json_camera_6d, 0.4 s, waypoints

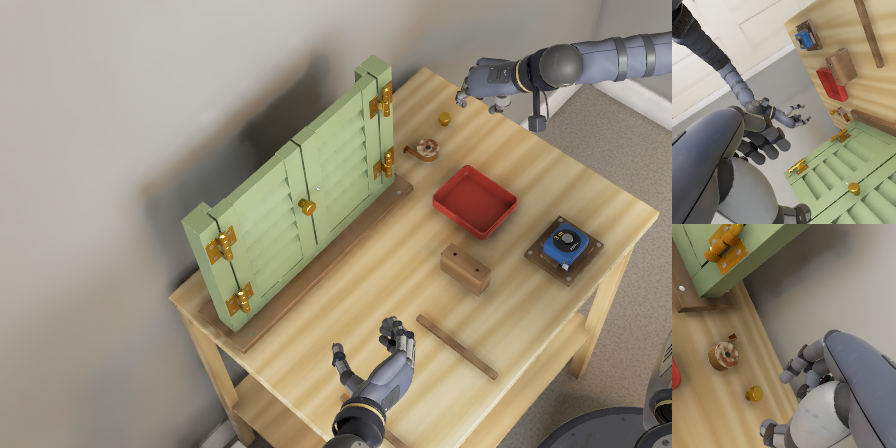R 268 -222 1720, -3 27 96, -98 -22 3, 25, tips 15 19 124, 15 75 125, 6 43 74, -10 40 66, -21 39 59. L 38 169 1280, -37 -57 73, -93 20 -31, 55, tips 15 -11 124, 21 -82 125, 4 -82 125, -13 -83 121, -28 -84 109. Base. Camera 1481, -7 -54 -84
{"right": {"position": [0.268, -0.222, 1.720], "rotation": [-0.216, 0.940, -0.264, -0.976, -0.216, 0.032], "gripper": 0.025, "thumb": [0.015, 0.019, 0.124], "index": [0.015, 0.075, 0.125], "middle": [0.006, 0.043, 0.074], "ring": [-0.010, 0.040, 0.066], "little": [-0.021, 0.039, 0.059]}, "left": {"position": [0.038, 0.169, 1.280], "rotation": [-0.028, 0.796, 0.605, -0.929, 0.203, -0.309], "gripper": 0.055, "thumb": [0.015, -0.011, 0.124], "index": [0.021, -0.082, 0.125], "middle": [0.004, -0.082, 0.125], "ring": [-0.013, -0.083, 0.121], "little": [-0.028, -0.084, 0.109]}, "base": [0.000, 0.000, 0.000]}

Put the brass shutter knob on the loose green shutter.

{"right": {"position": [0.223, -0.255, 1.779], "rotation": [-0.550, 0.740, -0.388, -0.833, -0.448, 0.325], "gripper": 0.024, "thumb": [0.015, 0.019, 0.124], "index": [0.015, 0.074, 0.125], "middle": [0.006, 0.044, 0.075], "ring": [-0.010, 0.040, 0.065], "little": [-0.021, 0.039, 0.059]}, "left": {"position": [0.038, 0.169, 1.280], "rotation": [-0.027, 0.796, 0.605, -0.929, 0.203, -0.309], "gripper": 0.055, "thumb": [0.015, -0.011, 0.124], "index": [0.021, -0.081, 0.125], "middle": [0.004, -0.082, 0.125], "ring": [-0.013, -0.083, 0.121], "little": [-0.028, -0.085, 0.109]}, "base": [0.000, 0.000, 0.000]}
